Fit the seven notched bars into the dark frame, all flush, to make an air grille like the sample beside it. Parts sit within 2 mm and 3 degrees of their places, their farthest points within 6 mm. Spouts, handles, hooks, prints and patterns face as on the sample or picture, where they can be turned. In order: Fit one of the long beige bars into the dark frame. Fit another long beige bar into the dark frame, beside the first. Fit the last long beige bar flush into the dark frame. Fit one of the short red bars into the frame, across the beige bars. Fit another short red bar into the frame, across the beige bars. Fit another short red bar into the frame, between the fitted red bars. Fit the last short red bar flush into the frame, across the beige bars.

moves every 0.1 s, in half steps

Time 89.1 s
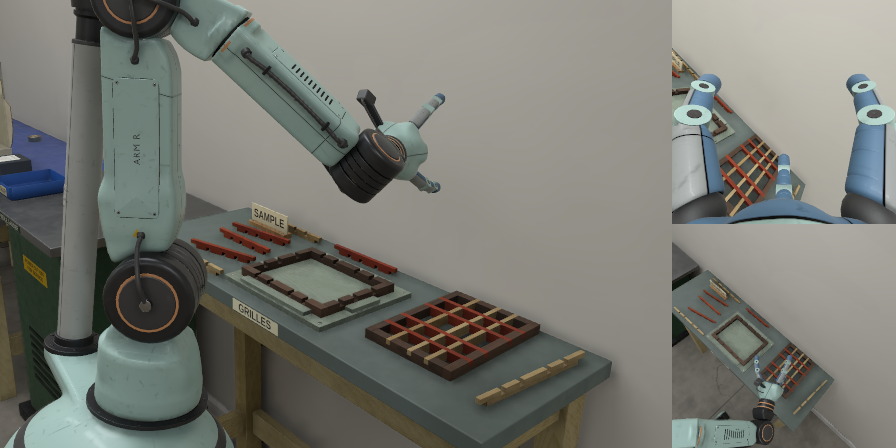C519 R533564528534507594594496466142t500418647i571541647m429541647e440508472

hold
B500501500
B501505502
B503510503
B504515505
B505519506
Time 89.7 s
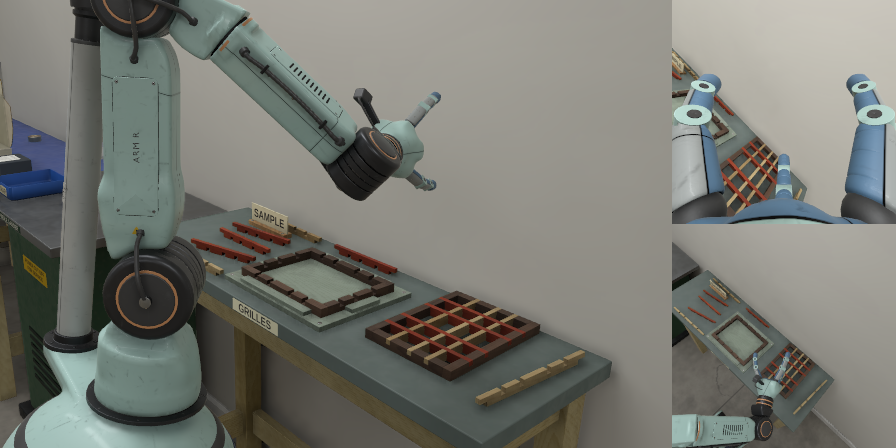C519 R531564532533507594594496467142t500418647i571541647m429541647e439508476

B506523508
B506526509
B507530510
B508533510
B509535511
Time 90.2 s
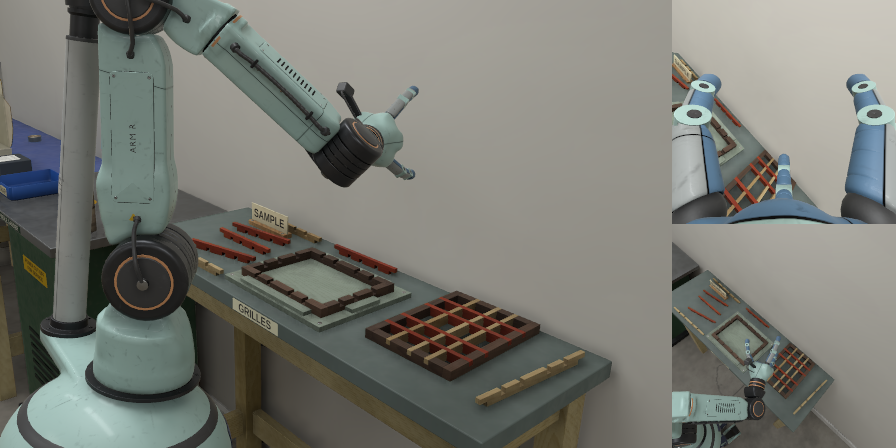C519 R524564550530507595595496471142t500418647i571541647m429541647e434508490

B509536512
B509536512
B509537512
B509536512
B509536511
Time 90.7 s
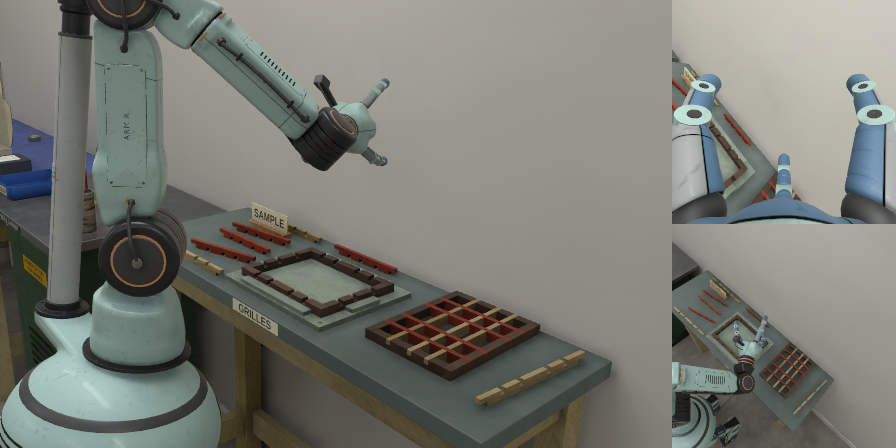C519 R513564573525507596597496475142t500418647i571541647m429541647e426508509

B508534511
B508532510
B507529509
B506525508
B505521507
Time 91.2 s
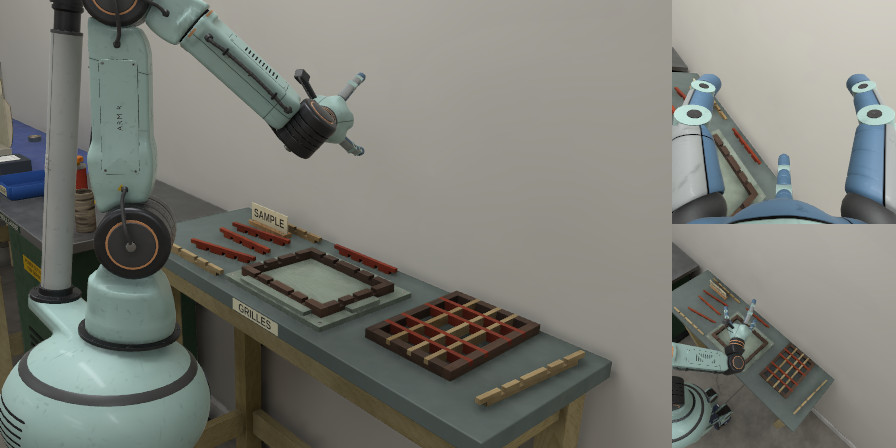C519 R503564591522507597598496478142t500418647i571541647m429541647e418508524

B505517506
B503513505
B502508503
hold
hold
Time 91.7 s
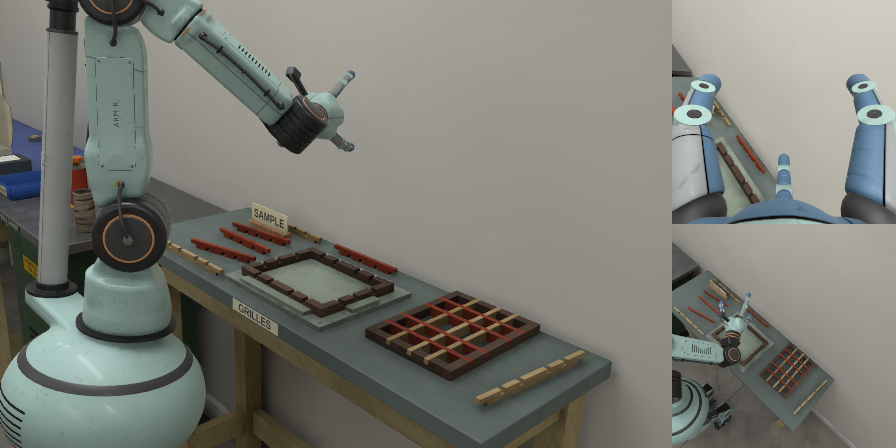C519 R499564598520507598598496480142t500418647i571541647m429541647e416508529

hold
hold
hold
hold
hold
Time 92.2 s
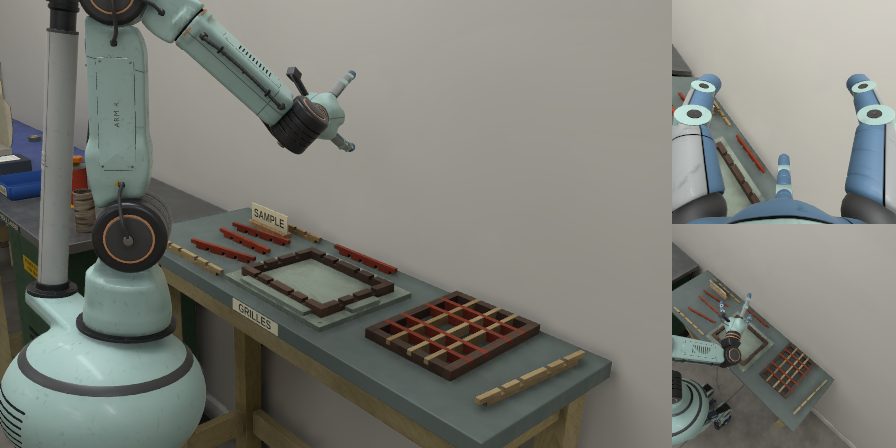C519 R500564598520507598598496480142t500418647i571541647m429541647e416508529

R504500501498498496500t500505500i495497500m505497500
R509502502496496492500t500512500i490494500m510494500
R519506501491492486500i490494500m510494500
R529508501485488477500t500509499i491495499m509495499
R543516499478482466500t500506500i491495500m509495500
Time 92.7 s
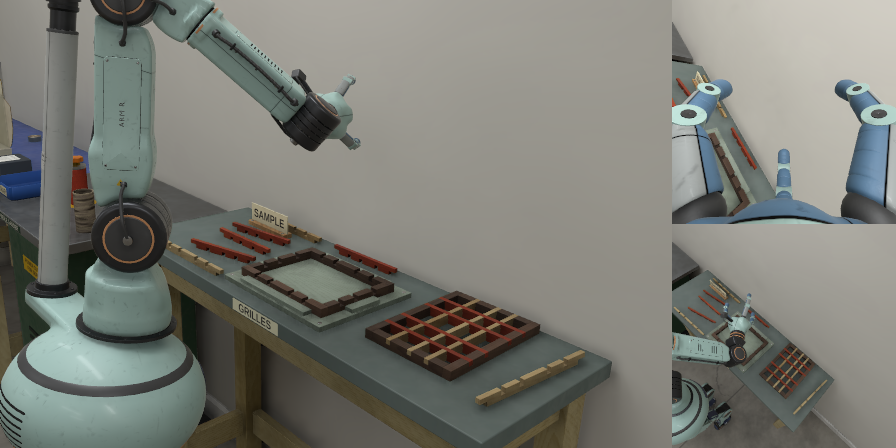C519 R502565598517511598598486485124t500430647i560535647m439535647e421508530

R555522496474476458500t500506500i490495500m510495500
R562530491472474454500t500506500i490494500m510494500
R565536483470474453500t500507500i490494500m510494500
R565540476469472455500t500508500i490494500m510494500
R570544469469470455500t500508500i490494500m510494500
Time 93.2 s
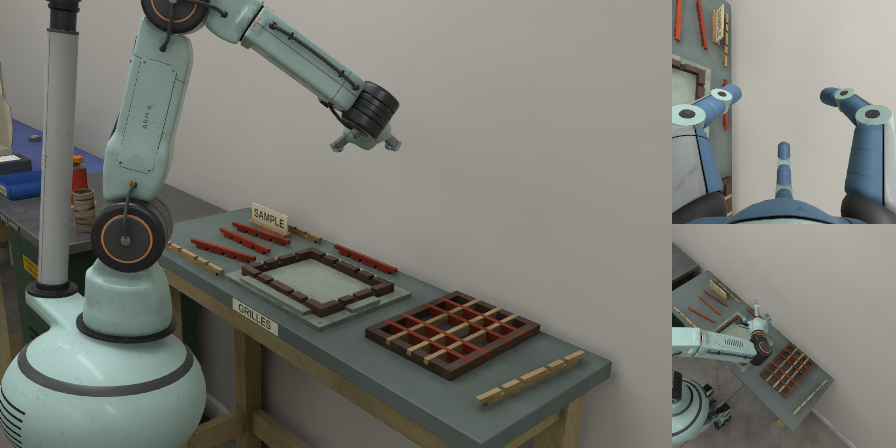C519 R519574594501536593581446520092t500441647i545526647m455526647e441511532

R570548462471470459500t500508500i490494500m510494500
R569550457472470460500t500508500i490494500m510494500
R571552451470470460500t500509500i489494500m511494500
R572554446470470463500t500511500i489494500m511494500
R570554442470470466500t500512500i489494500m511494500
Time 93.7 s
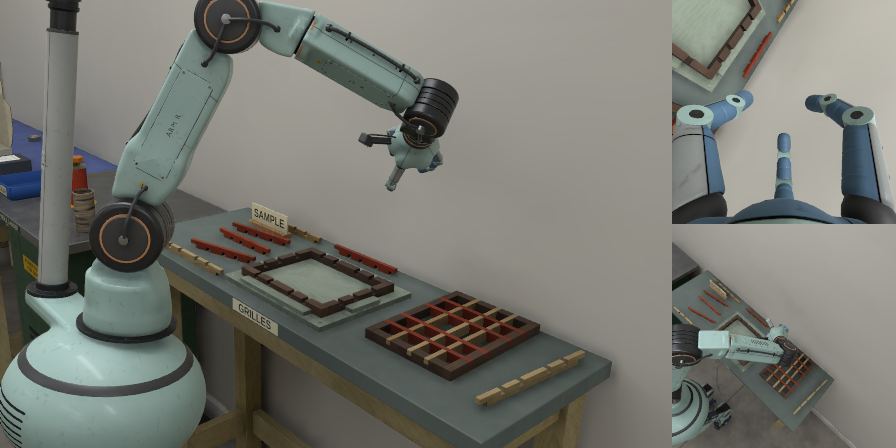C519 R536588583494559581550432554063t500453647i531518647m469518647e461519531

R568554438472470467500t500512500i489494500m511494500
R566554434473470470500t500512500i495497500m505497500
R567556430471470471500t500512500i496497500m504497500
R566556427472470474500t500512500
R564554423471470476500t500507497i487493495m512493495
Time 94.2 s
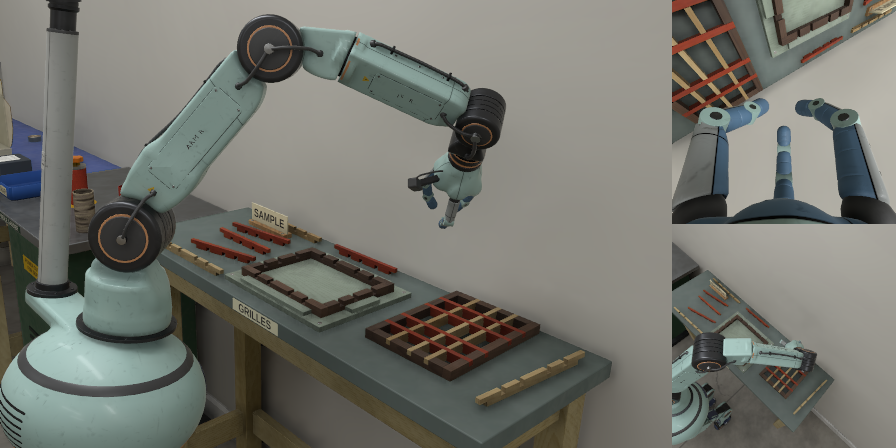C519 R556605561492581557507443582032t500474647i520511647m480511647e477529529

R561554423472470477500t500504500i499500500m501500500
R561554421471470479500i501501500m499501500
R558554418471470481500
R555554419472470484500
R554556416472470484500
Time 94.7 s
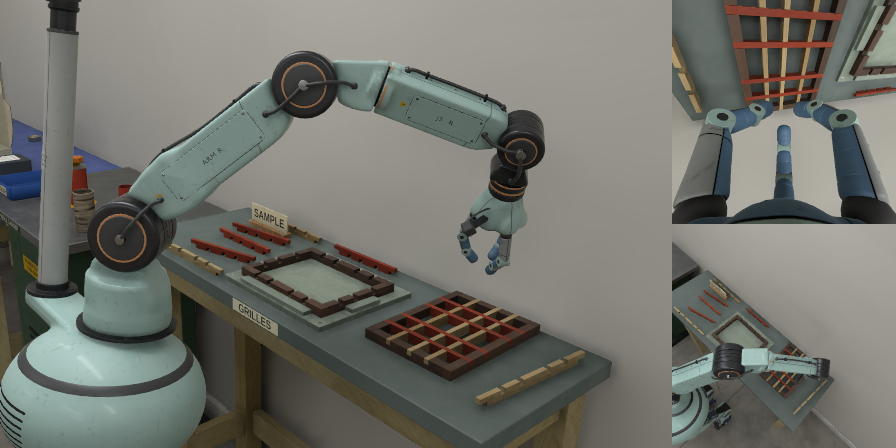C519 R572620538494595532472468590027t500478647i518511646m481511646e490542525

R553556415471472486500
R549560417471472489500
R544564420473472490500
R538566428476476492500
R530564443482482494500
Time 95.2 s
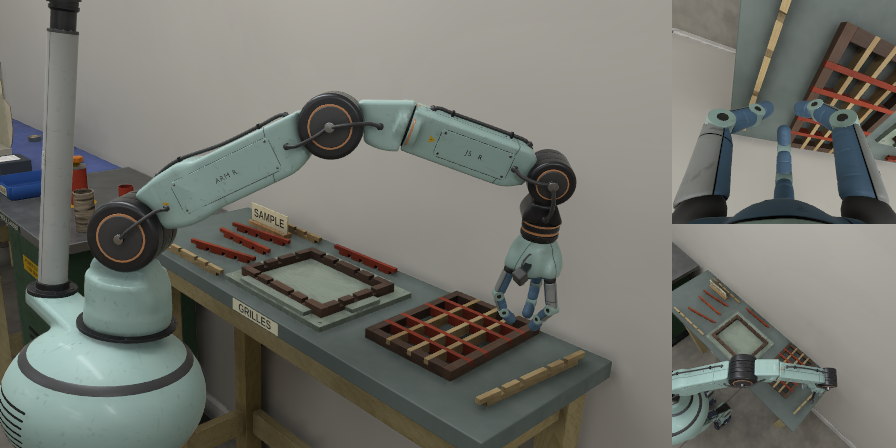C519 R585637515498600507447493584028t500478647i519511646m481511646e501557520

R518558461488488496500
R509544482492492497500
R502528494
R500516500
R500506500
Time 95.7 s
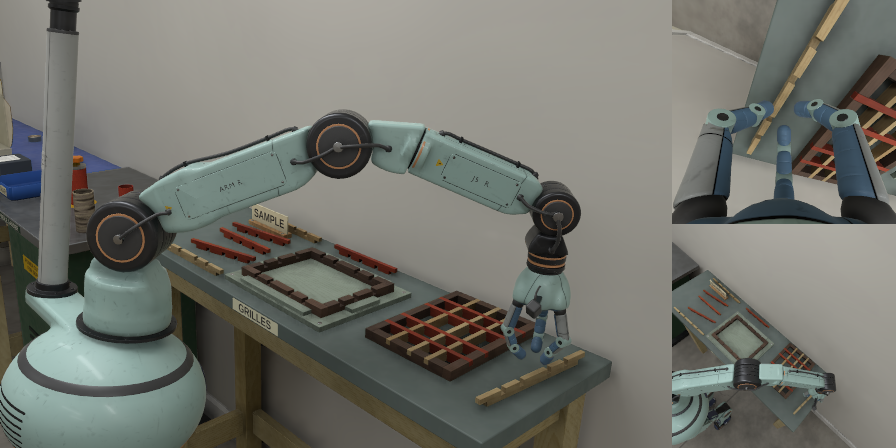C519 R587648509500600500441500581028t500478647i519511646m481511646e503562519

hold
hold
hold
R502524501499500502500
R503544502499498502500
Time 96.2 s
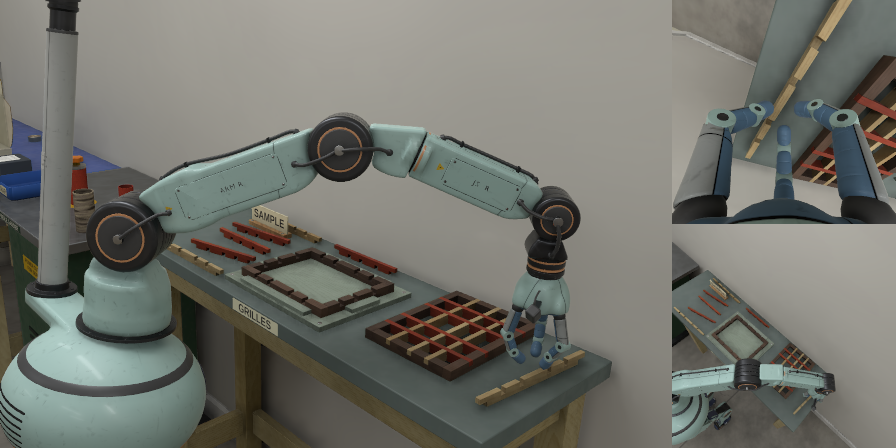C519 R587652509499600500441500581028t500478647i519511646m481511646e504564519

R503544502
R500532500
R498520499
R500512500
R500506500
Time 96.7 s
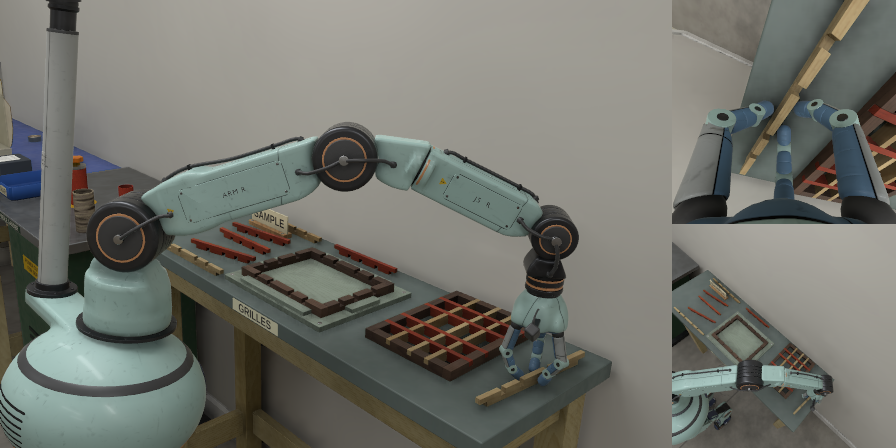C519 R588658510500600500440500580028t500478647i519511646m481511646e505567519

hold
hold
Rt500506500i496498500m504498500
hold
Rt500506500i496498500m504498500
Rt500506500i496497500m504498500
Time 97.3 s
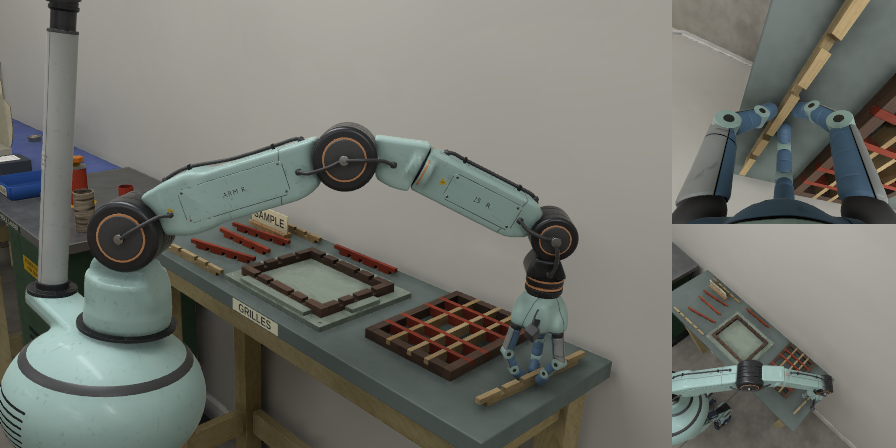C519 R588658509500600500440500580019t500483647i515509646m484509646e505567519

Rt500506500i496497500m504498500
Rt500501499i496497500m504497500
Ri501500500m505497500
Ri501500499m505496499
Rm505496499
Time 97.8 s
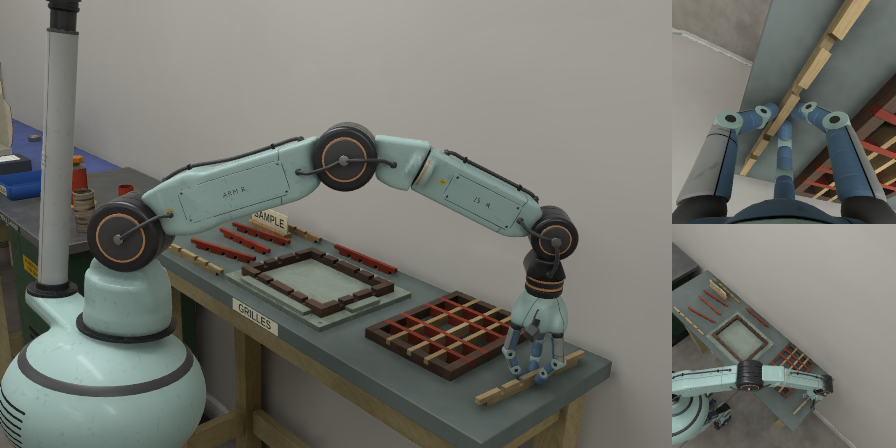C519 R588658509500600500440500580014t500484647i514508647m489508647e505567519

Rt500501500m505496499
Rm501498499
Rt500514493i484491491m516490489
Rt500526484i470483478m529482475
Rt500533476i465479467m535478463
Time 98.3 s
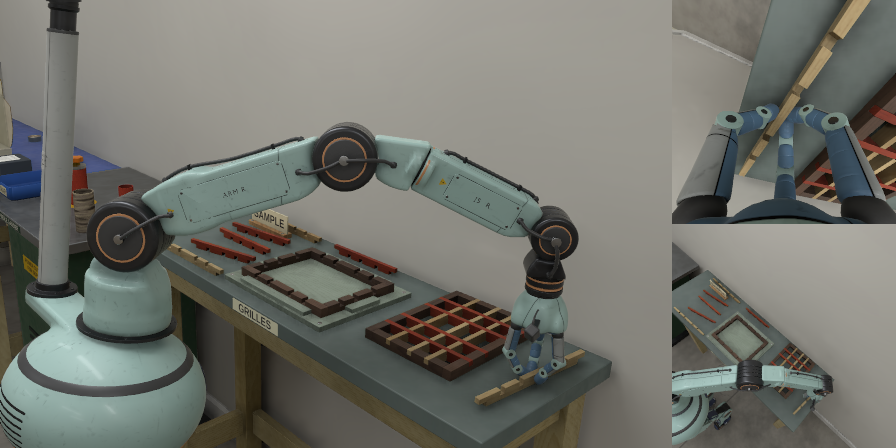C519 R588658509500600500440500580005t500486646i507506643m496506645e506567519

Rt500531478i470481470
hold
hold
R500484500m531477466
R499468502
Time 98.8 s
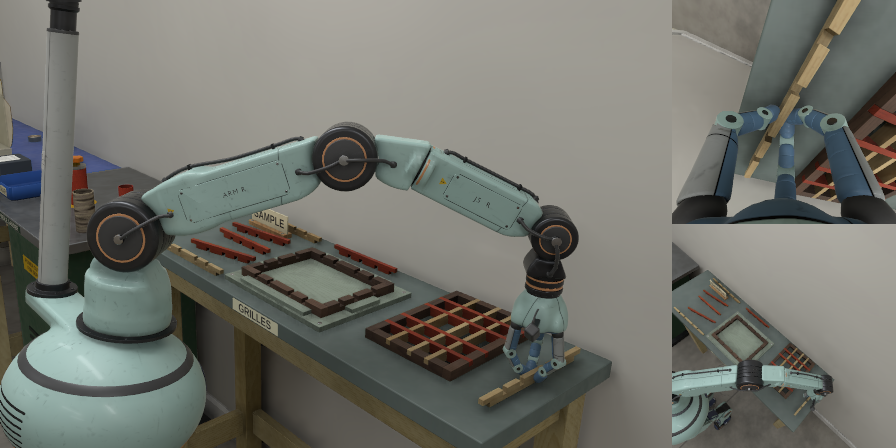C519 R588657510500600500440500580003t500487645i506506643m496507644e505567519

R494454505500504500500
R486446509500506500500
R471446523500512500500
R453454537500520500500
R432472555500528500500
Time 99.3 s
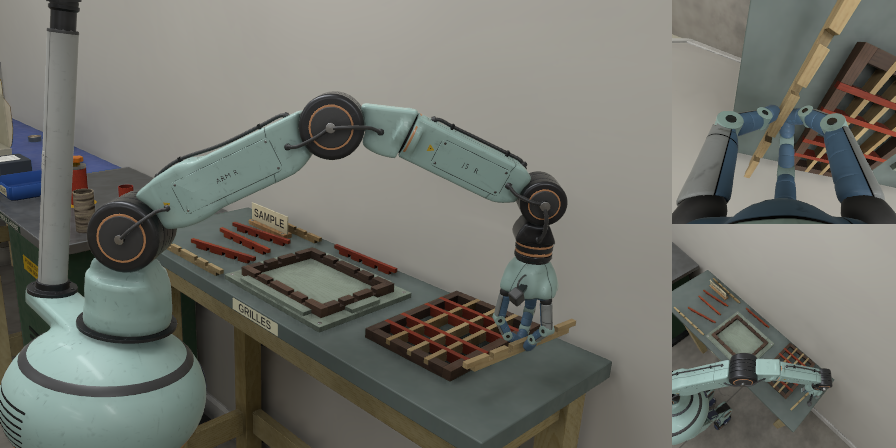C519 R581644514500600500448500586003t500487645i506506643m496506644e499553522

R416486570499536502500
R407496576499540502500
R404500576500540500500
R403500578500540500500
R403500578500540503500
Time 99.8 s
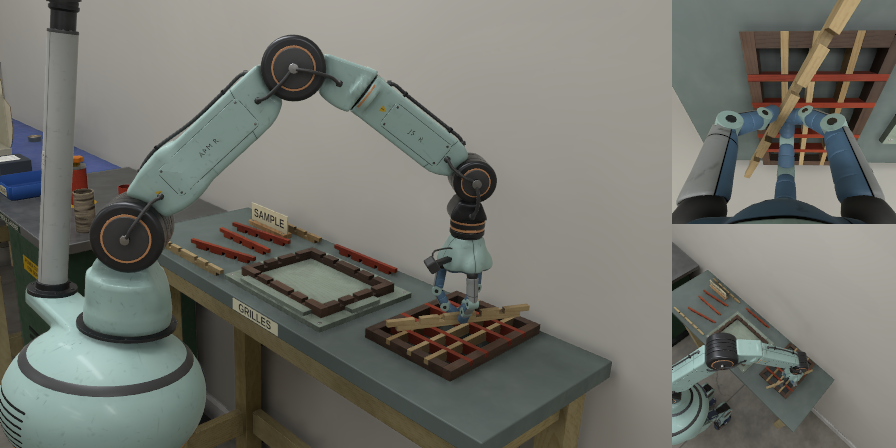C519 R557642535501600499482501598003t500487645i506506643m496507644e482534533

R404500576500542503500
R405500574500542503500
R407500576502540501500
R406500577502540501500
R406500577500540503500
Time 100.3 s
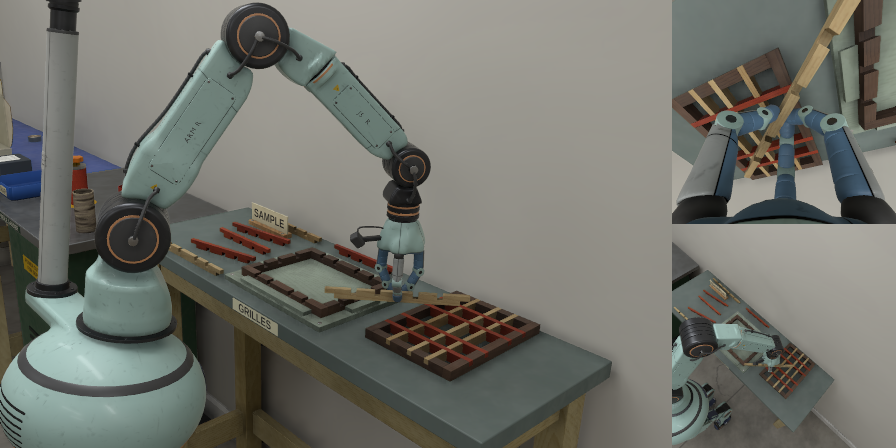C519 R531642556500600499521501598003t500487645i506506643m496507644e466523541

R404500576500542503500
R407500576502542501500
R406500577502540501500
R407502576500540503500
R407506576500540503500
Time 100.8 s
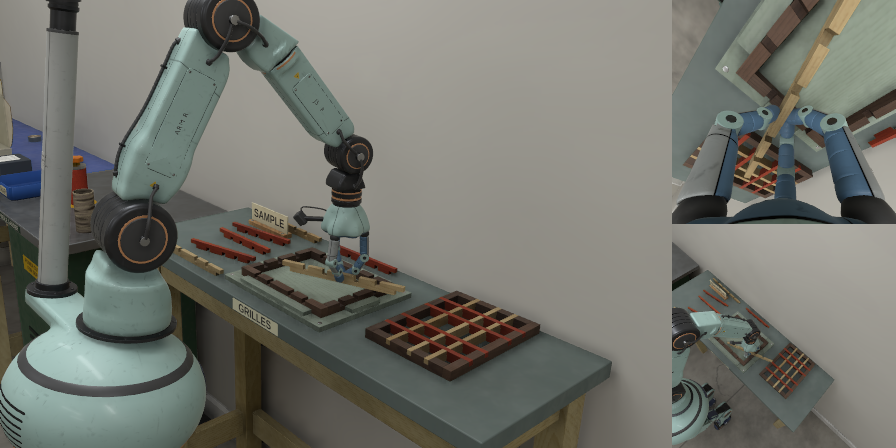C519 R505642577499600499556501583003t500487645i506506643m496506644e452518546

R415510572502538501500
R427516563502534501500
R444520548502526501500
R460520535502518501500
R476516519502510501500
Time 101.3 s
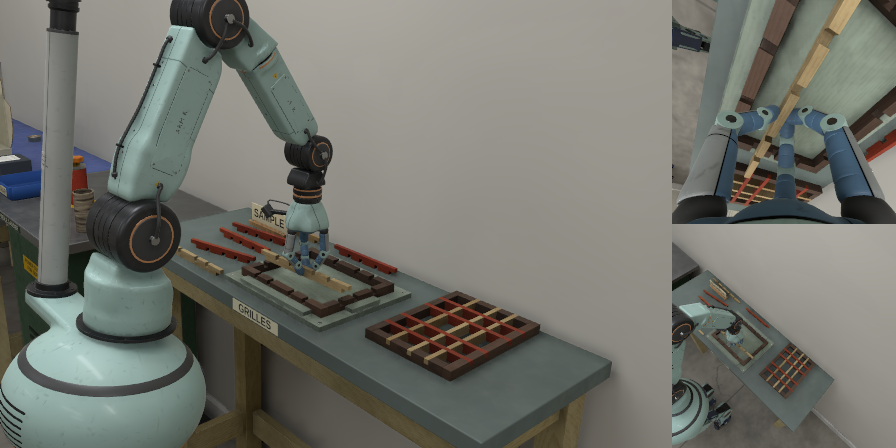C519 R487647592499600500577501564003t500487645i506506643m496506644e448517551

R490510510502504501500
R496504505
hold
hold
hold
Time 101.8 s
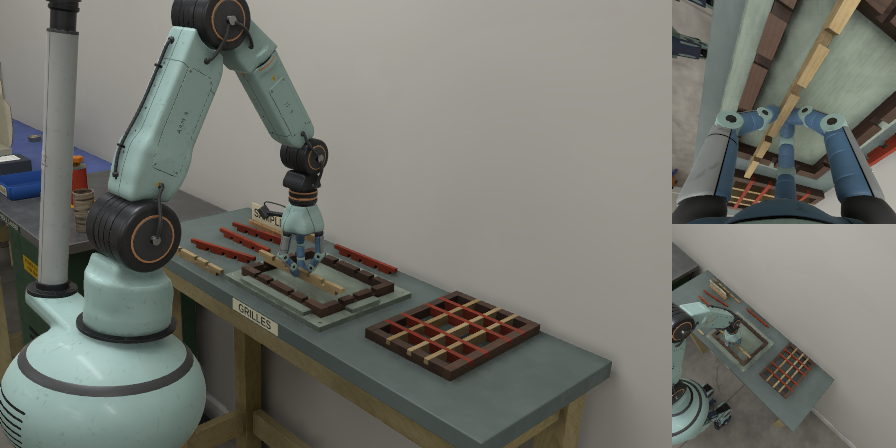C519 R485648594499600500578501563003t500487645i506506643m496506644e448518552

R502504504499502502500
R501508506500504503500
R501510506
R500510500
R500506500
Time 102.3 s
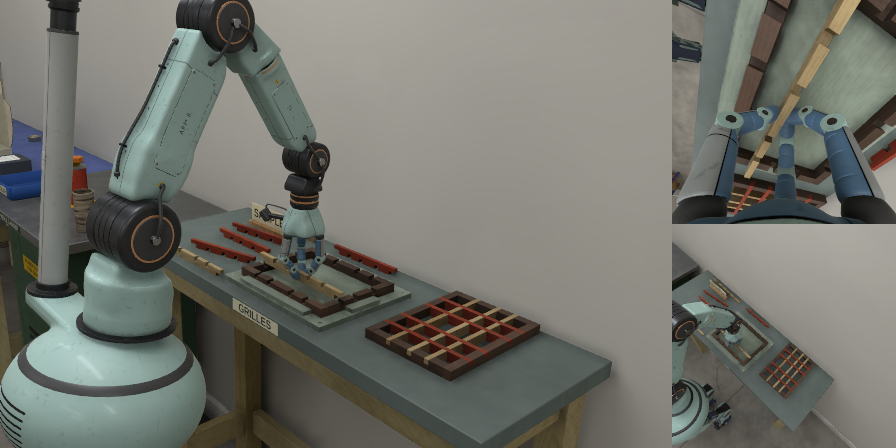C519 R486650594497600501579502561003t500487645i506506643m496506644e449519554

hold
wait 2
R500502500
R500504500
R500508500
R500512500
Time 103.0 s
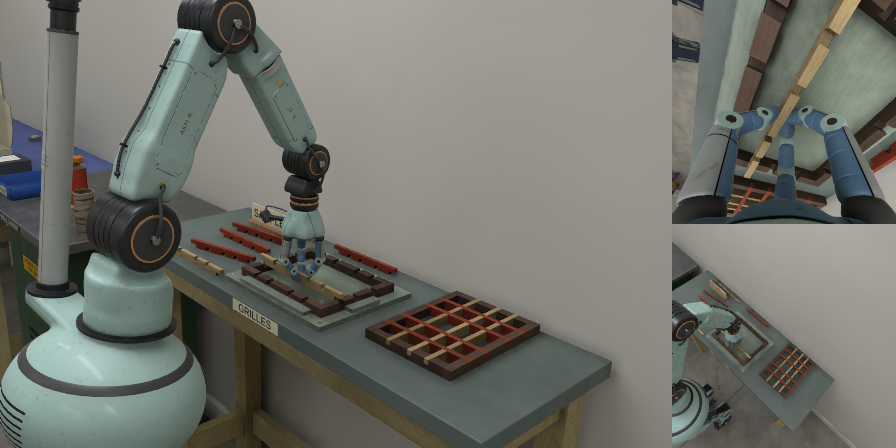C519 R486651595497600501579502561003t500487645i506506643m496506644e450520554

R500512500
R500510500
hold
hold
hold
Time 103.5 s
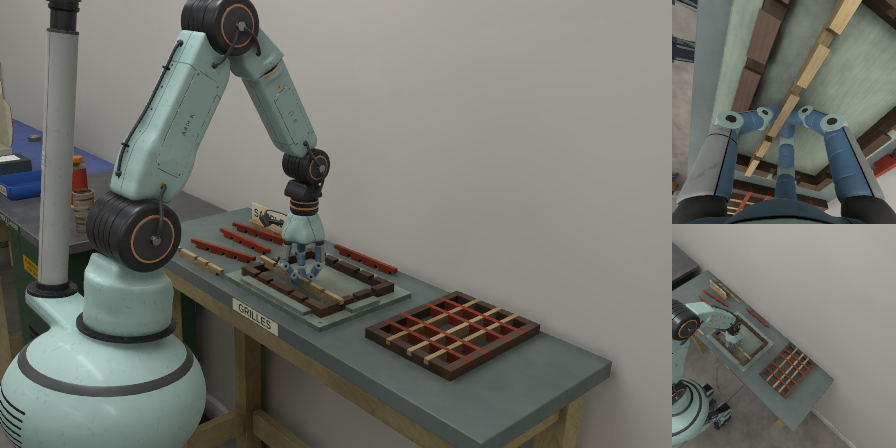C519 R486653594497600501579502561003t500487645i506506643m497506644e451520555

R500500500
hold
R500504500
R500510500
R500512500
R500512500
R500512500
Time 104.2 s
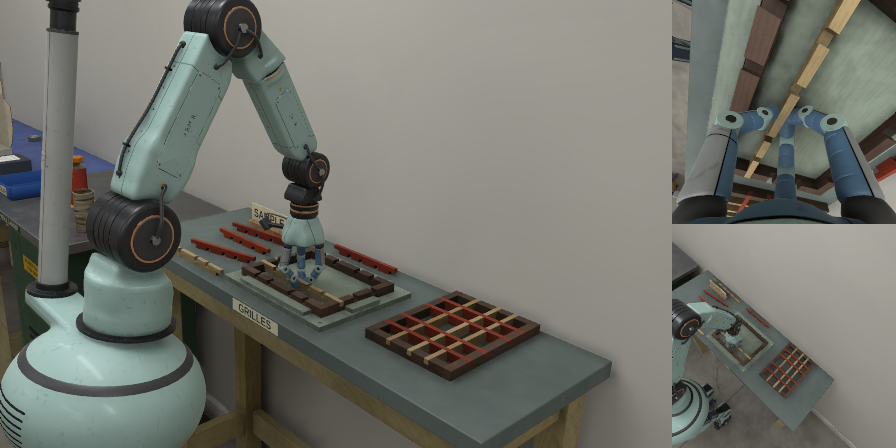C519 R486655594497600501579502561003t500487645i506506643m497506644e452521556

R500512500
R500512500
Ri471480471
R500512500497500500500
hold
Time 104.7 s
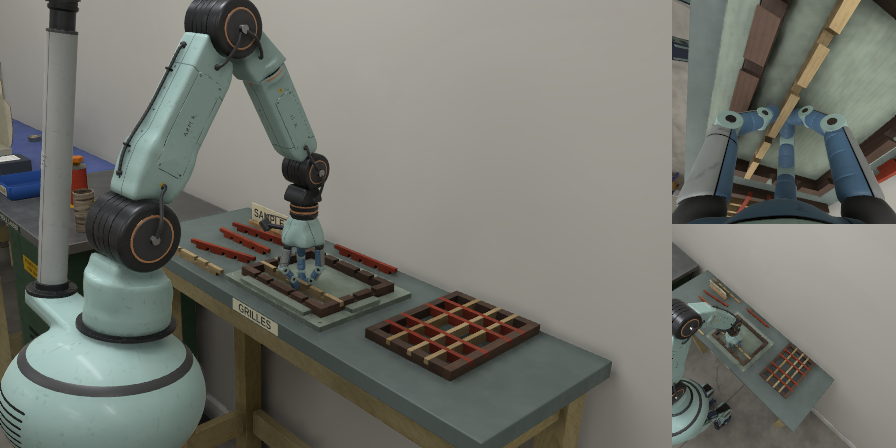C519 R485656594498600500579502561003t500487645i506506642m497507644e452522557

hold
R500506500t500523485i477484480m525482476
R500502500t500508496i491494495m510493494
Rt500499500i501500500m499500500
Rt500497500i502502500m498501500
Rt500496500i504502500m496502500
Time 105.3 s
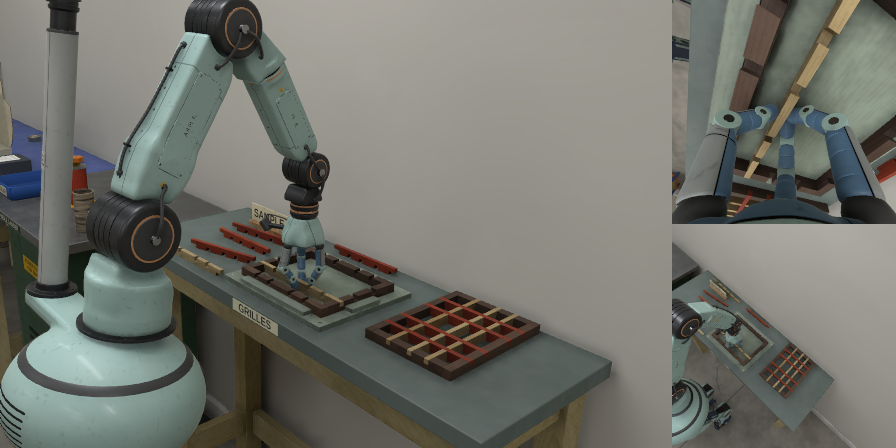C519 R486655594498600500579502561008t500484645i508507643m495508645e452522557

R500502500t500493501i506502502m489504501
Rt500493501i508502503m486504502
R500490500t500497501i507502503m489502502
R500470500i505502502
R497452500i503501501
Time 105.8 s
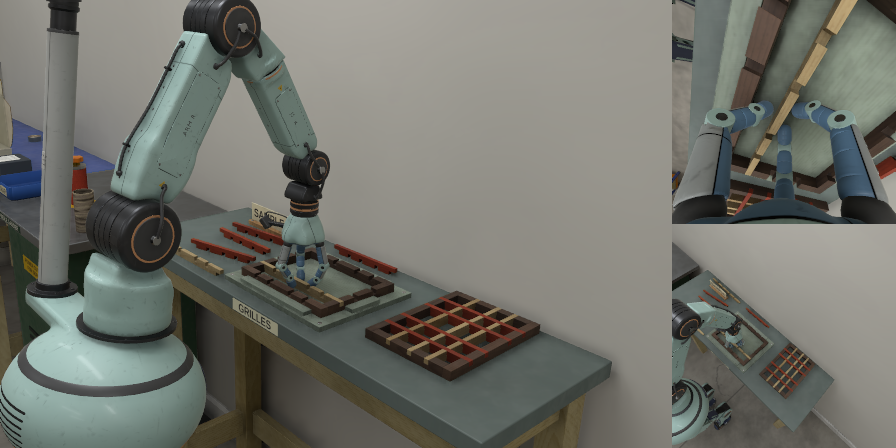C519 R486653594497600500579502561026t500478647i517510646m482511647e451520555

R491444506
R479452512
R462468524500498500500
R441484536
R418494551500496500500
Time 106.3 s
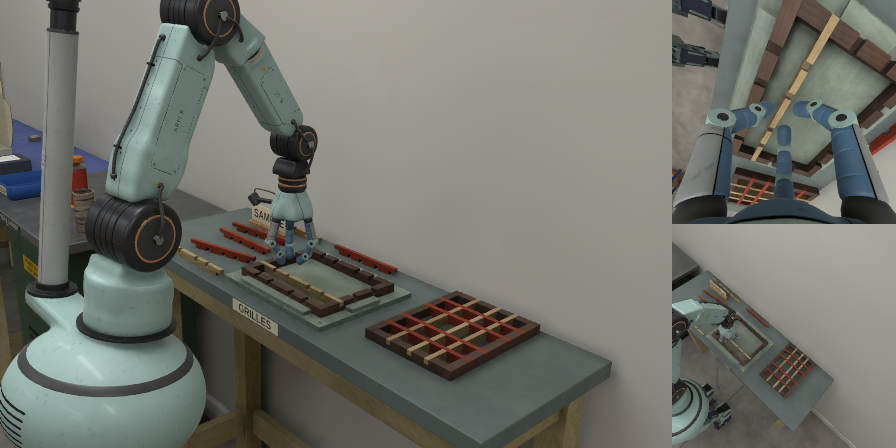C519 R477642600498600500579502562027t500478647i518511647m481511647e443516551

R403500560
R396500567500496500500
R395500569501496498500
R396500567503496500500
R393502568502496501500
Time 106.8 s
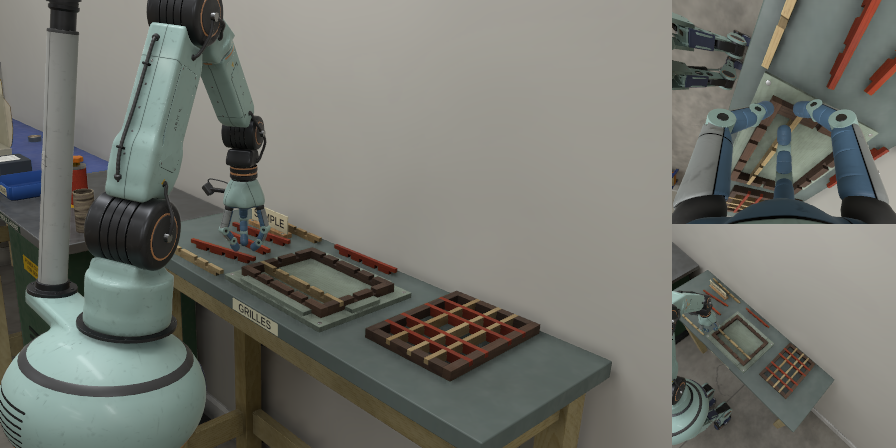C519 R450642618500600500576500565027t500478647i518511647m481511647e436517558

R393508568502496501500
R396516567502496501500
R409522560
R423524550502498501500
R442524539502498501500
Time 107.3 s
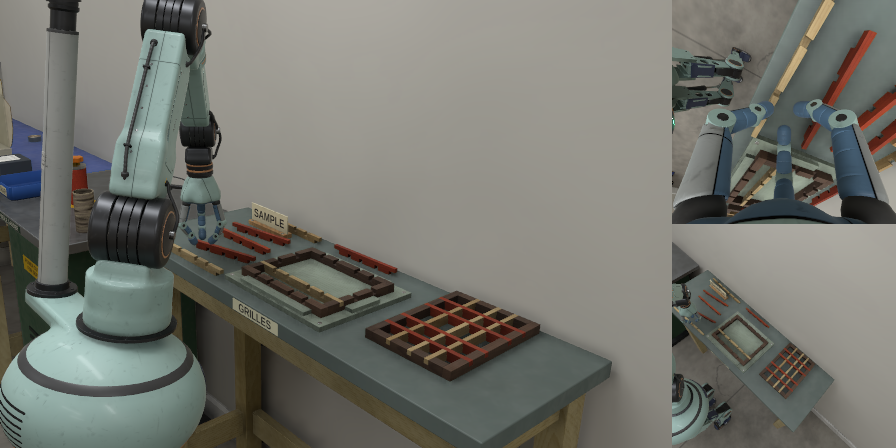C519 R424646634500600500574500567027t500478647i518511647m481511647e428522571

R458520526
R477514515
R490510507
hold
R500500500500498500500
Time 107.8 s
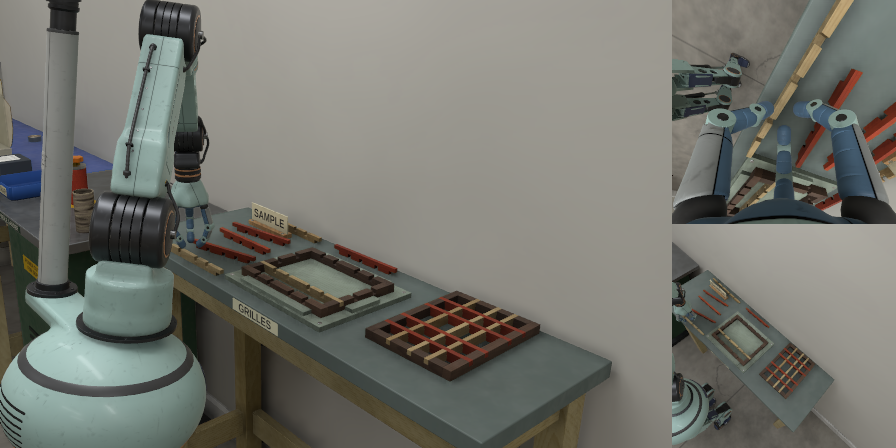C519 R417650638500600500574500567027t500478647i518511647m481511647e425525576

hold
hold
R499516502
R498532503
R498534503
